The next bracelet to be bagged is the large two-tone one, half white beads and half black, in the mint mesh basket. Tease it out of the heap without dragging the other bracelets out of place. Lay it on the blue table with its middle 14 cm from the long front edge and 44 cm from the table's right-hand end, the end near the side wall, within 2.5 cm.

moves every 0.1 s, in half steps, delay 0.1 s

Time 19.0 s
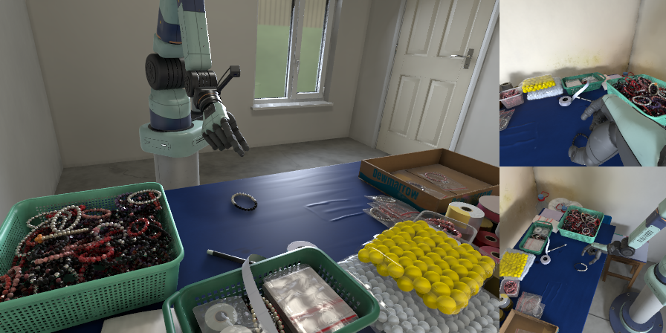C523 R496560423563574477483485403033t515514624i515580626m507544574r490540566l478539560e452439493

hold
hold
hold
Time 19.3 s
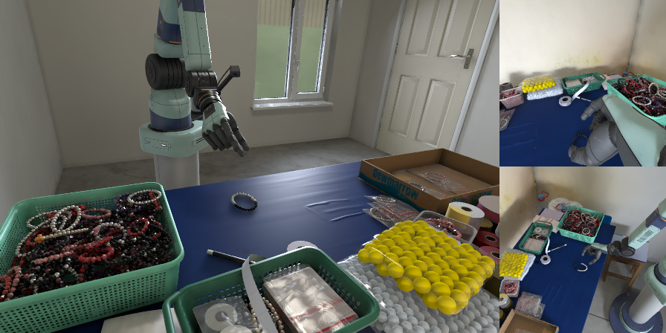C523 R496560423563574477483485403033t515514624i515580626m507544574r490540566l478539560e452439493

done
